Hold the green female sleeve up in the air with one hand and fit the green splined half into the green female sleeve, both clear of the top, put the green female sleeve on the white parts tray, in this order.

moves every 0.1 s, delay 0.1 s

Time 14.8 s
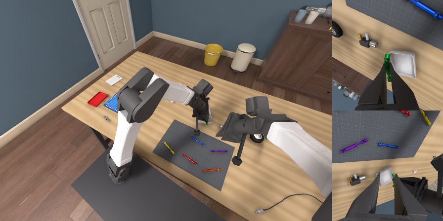C551 R556645333472581552415454525027 L554659366551580531414547520008

R503498496 L508520542498491519500
L503523533498492518500
L500526524499494515500
L498526516499495512500
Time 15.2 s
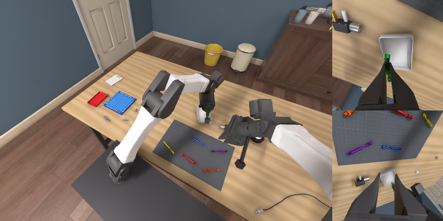C551 R558645331472582551415455526027 L559665382528590534404526509008

L497523510498496509500
L496515507
L497508503
L498503501500499501500
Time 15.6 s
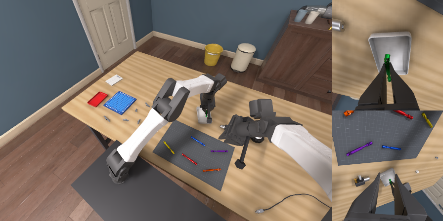C551 R558645331472582551415455526027 L558672387516593534401515505008

L499501501
L498503502
L496509501
L496515500
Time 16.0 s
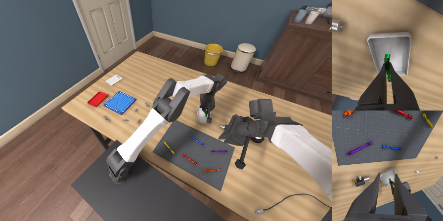C551 R558645331472582551415455526027 L559673387515593534401515505008

L496520499
L496518501
L499515501
L499513501
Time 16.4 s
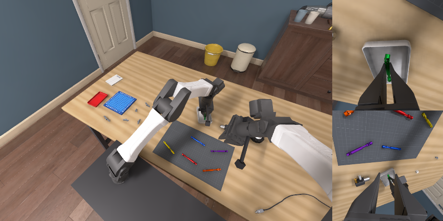C551 R558645331472582551415455526027 L558679386515593534401514505008

L498512501
L498511500
hold
hold
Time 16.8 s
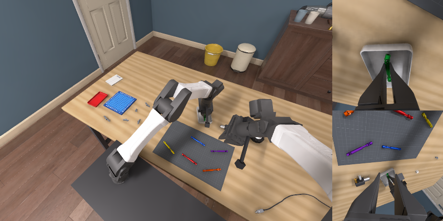C551 R558645331472582551415455526027 L558682386516593534401515505008

hold
hold
L499500500500500500510
L500496501
L499496501
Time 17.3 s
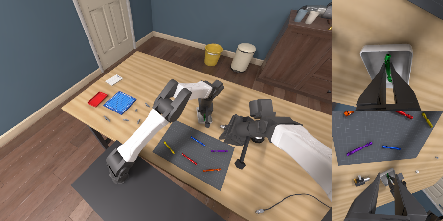C551 R558645331472582551415455526027 L558681386516593534401515505017

L500496501
L499490503501499499500
L500479502
L493464499
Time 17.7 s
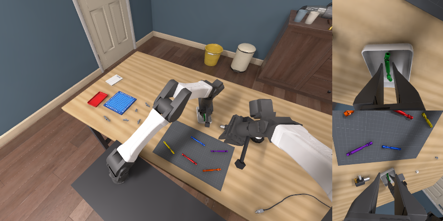C551 R558645331472582551415455526027 L558680386515593534401515504018

L485452496
L474448492500500501500
L467454489499500502500
L465467487498500503500
